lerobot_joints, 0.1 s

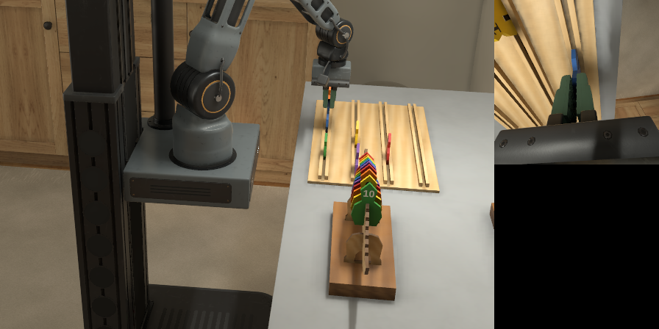R joints -40 16 120 1 44 131, 351 248 91, 0 0 -100, -100 3 0, 6. Torso joints 397. Base. Camera 299 -1675 888, -7 89 -46, 100 9 2
{"j1.pos": -40.3, "j2.pos": 16.2, "j3.pos": 119.8, "j4.pos": 0.5, "j5.pos": 43.9, "j6.pos": 131.5, "grip.pos": 6, "t1.pos": 396.9, "forward.pos": 0.0, "left.pos": 0.0, "turn_left.pos": 0.0}

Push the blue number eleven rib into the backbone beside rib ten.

{"j1.pos": -40.3, "j2.pos": 13.2, "j3.pos": 118.6, "j4.pos": 0.5, "j5.pos": 48.2, "j6.pos": 131.5, "grip.pos": 0, "t1.pos": 397.0, "forward.pos": 0.0, "left.pos": 0.0, "turn_left.pos": 0.0}
